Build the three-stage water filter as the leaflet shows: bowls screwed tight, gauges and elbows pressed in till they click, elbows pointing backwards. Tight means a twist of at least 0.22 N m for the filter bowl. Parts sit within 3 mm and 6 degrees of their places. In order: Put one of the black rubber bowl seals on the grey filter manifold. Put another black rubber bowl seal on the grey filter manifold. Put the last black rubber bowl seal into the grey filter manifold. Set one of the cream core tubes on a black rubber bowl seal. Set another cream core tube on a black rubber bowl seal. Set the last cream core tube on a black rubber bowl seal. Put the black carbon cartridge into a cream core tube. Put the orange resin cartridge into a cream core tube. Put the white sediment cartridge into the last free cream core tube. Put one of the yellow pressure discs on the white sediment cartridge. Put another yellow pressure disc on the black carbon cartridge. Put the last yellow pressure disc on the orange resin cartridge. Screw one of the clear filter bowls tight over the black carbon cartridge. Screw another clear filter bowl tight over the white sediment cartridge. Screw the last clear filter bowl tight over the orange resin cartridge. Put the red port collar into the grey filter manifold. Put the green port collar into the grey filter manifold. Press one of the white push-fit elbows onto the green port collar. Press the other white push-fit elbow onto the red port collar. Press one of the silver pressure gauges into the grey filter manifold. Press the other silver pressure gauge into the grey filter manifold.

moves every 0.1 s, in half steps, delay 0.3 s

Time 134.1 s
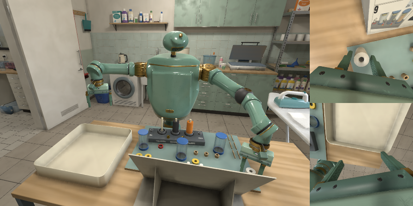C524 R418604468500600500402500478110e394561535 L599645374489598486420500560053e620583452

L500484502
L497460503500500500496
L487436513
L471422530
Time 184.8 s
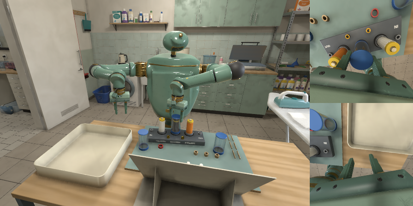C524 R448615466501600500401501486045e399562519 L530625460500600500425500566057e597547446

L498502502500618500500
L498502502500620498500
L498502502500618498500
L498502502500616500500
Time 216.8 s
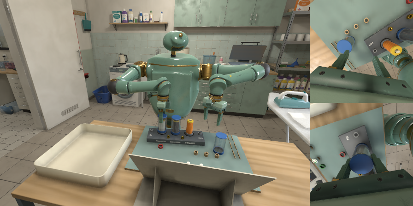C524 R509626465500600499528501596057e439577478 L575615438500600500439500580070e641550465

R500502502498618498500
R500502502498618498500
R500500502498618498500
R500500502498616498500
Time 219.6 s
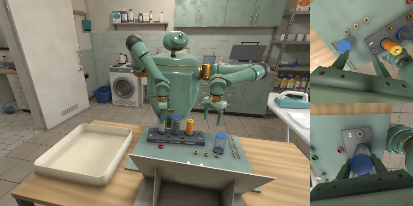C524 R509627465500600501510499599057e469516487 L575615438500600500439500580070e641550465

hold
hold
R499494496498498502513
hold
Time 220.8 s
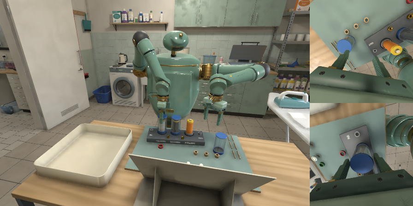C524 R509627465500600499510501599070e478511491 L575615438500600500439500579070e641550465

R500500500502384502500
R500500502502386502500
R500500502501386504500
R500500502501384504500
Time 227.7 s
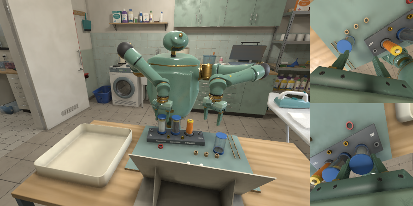C524 R509628465500600500410500543057e458524483 L575615438500600500439500580070e641550465

R500494500497612497500e561464528
R500494500497602497500e565466531
R500494500497582497500
R500494498496544499500
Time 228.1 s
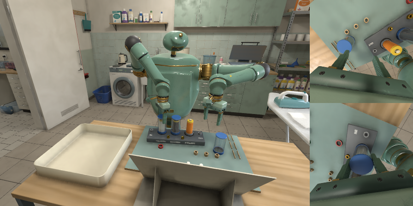C524 R509628465500600501477499597057e469516487 L575615438500600500439500580070e641550465

hold
hold
R498496500498504500500
hold
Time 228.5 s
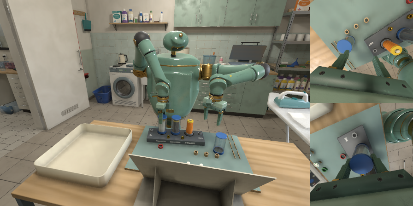C524 R509628465500600501533499594058e480512491 L575615438500600500439500579070e641550465

hold
R498496500498502500513 L508496492500488500503
R498492500 L519496480500472500500
R500472500 L535514463500450500500
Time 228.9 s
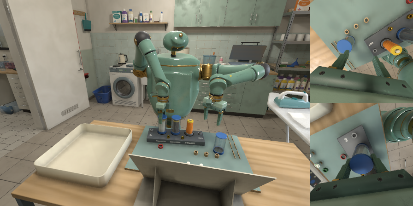C524 R509628465500600501535500594057e480511492 L575615438500600500439500580070e641550465

R500452502 L545532453498436500500
R491428502500492502500 L540534458498442500500
R479418503500480502500 L529524470500458500500
R446438502500456502500e403484523 L514512485500478500500
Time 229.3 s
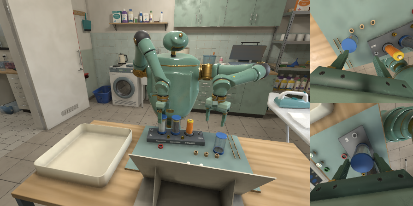C524 R509625465500600500535500594070e479510493 L579616433500600501424500565073e643551467

R415468503502430502500e369510507
R401496502503416503500e352538500 L498500500
R397510501503412503500e346562500
R399514504501412504500e341590507
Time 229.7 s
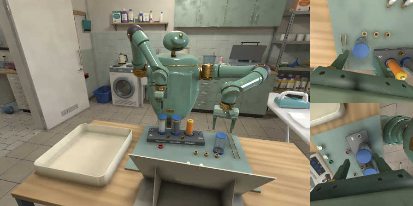C524 R504610465500600499519501598070e466503500 L586622426500600501407500537073e644553467

R399514504501412504500e348606521
R395516503501412504500e375598537
R395516503501412504500e405578550
R399516504501412504500
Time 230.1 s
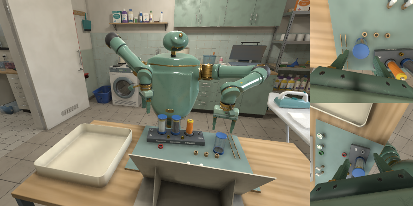C524 R483610466501600499456501590070e432516501 L586622426500600500407500537073e644553467

R403516505503416505500
R417512504503430505500
R440508503501448504500
R467504501499470504500
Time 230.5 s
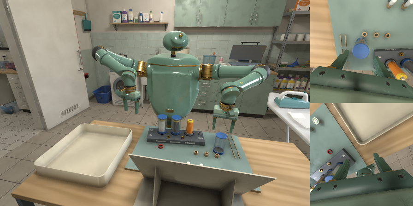C524 R461613466502600499410502544070e409534512 L586622426500600500407500537073e644553467

R489502502
hold
hold
L500516500
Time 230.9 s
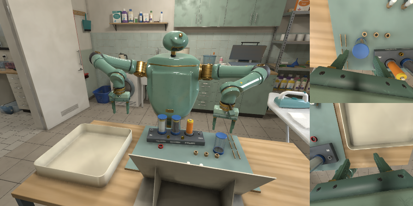C524 R448615466501600500400501507070e402542519 L586622426500600500407500537073e644553467

L502534500
L502546500
L502548500
L500538500
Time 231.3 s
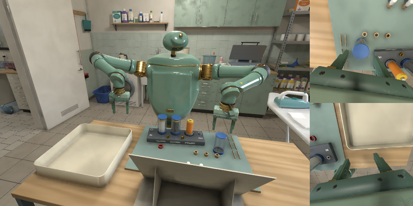C524 R448615466500600499400500505070e402542519 L586623426500600500407500537073e644554467

L500524500
L500512502
hold
hold
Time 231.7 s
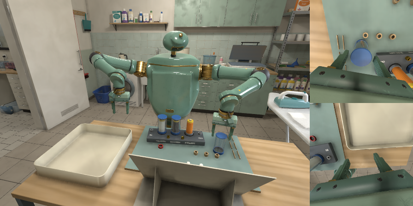C524 R448615466500600500400500505070e402542519 L586633426500600501407500537073e643558466

hold
L500498500500500500479
hold
hold
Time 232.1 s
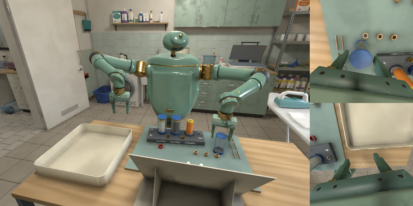C524 R448615466500600500400500505070e402542519 L586635426500600500407500537073e643558466

hold
L500486502500498500500
L497460503498496500495e503478505
L487436513498488502500e503466507
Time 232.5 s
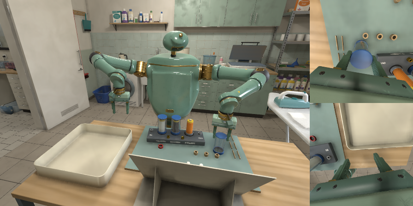C524 R448615466500600500400500505070e402542519 L586635426500600500407500537057e643558466

L471422530500476500500e495456505
L455420543502462500500
L445430553502452500500
L438436556500448500500
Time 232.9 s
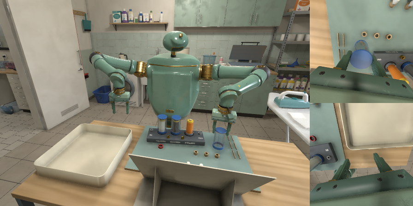C524 R448615466500600500400500505070e402542519 L584625428500600499405500531057e644555467

L437440560500446500500
L437440562502446500500
L435438561502446500500
L435438561502446500500
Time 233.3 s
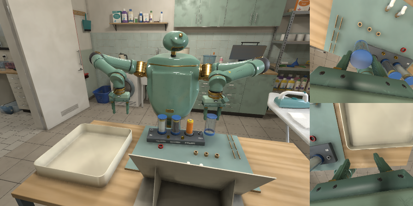C524 R448615466500600500400500505070e402542519 L572610439500600499400500495057e639543466

L435442561502444500500
L445464553500452500500
L463506535500468500500
L481524518502484502500
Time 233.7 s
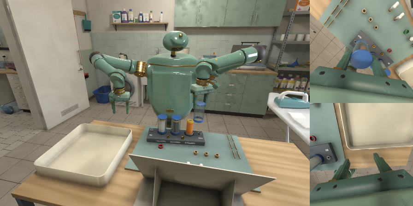C524 R448615466500600500400500505070e402542519 L558597452500600500410500456057e629528466

L494516507
hold
L500498502
hold
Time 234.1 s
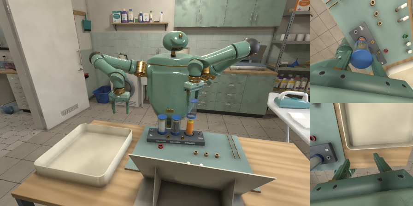C524 R448615466500600500400500505070e402542519 L551597458500600500421500439057e620520466

hold
R500500500 L496518499
L494540499
L496558499
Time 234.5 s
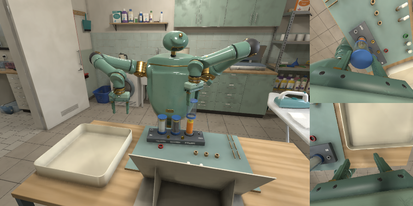C524 R448615466500600500400500505070e402542519 L551597458500600500421500439057e620520466

L498568500
L500572500
L502572502
L500556502
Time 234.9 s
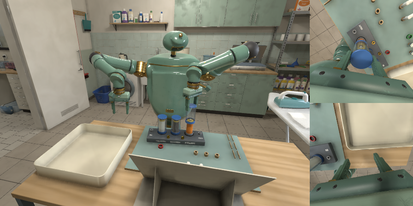C524 R448615466500600500400500505070e402542519 L550607458500600500421500439057e618524462

L500540502
L500526500
L502518500
L498508500
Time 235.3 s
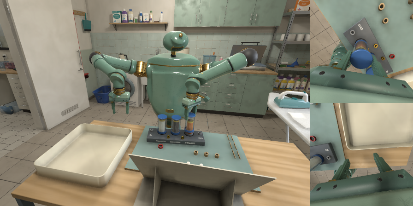C524 R448615466500600500400500505070e402542519 L550621458500600500421500439057e614531456

hold
hold
hold
L498508500500546502500
L498508500500596502500
